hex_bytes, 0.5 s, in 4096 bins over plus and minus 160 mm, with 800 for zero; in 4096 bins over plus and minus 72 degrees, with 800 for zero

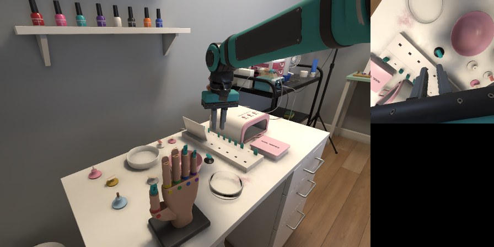R 109 287 596, -1 100 -1, -99 -1 -17, 18. Camera 435, 0 42 91, 100 1 0

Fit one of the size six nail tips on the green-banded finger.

428514A6E80380C564D61
